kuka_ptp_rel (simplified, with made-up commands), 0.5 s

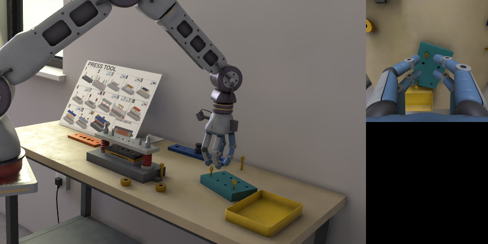R joints 12 44 89 0 48 -36, 901 -130 880, 0 -1 -100, 91 41 0, 25, tips 19 -20 147, 18 21 147, -18 21 147, -18 -20 147. Torso joints 395. Camera 214 -1160 1308, 46 85 -25, 89 -46 8

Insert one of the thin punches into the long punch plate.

PTP_REL {A1 -0.01, A2 1.67, A3 0.47, A4 -0.01, A5 -2.15, A6 0.03}
GRIP(3.2)
SET_thumb({thumb_x 0.0, thumb_y 8.6, thumb_z 0.0})
SET_index({index_x 0.0, index_y -7.7, index_z 0.0})
SET_middle({middle_x 0.0, middle_y -6.7, middle_z 0.0})
SET_ring({ring_x 0.0, ring_y 7.6, ring_z 0.1})
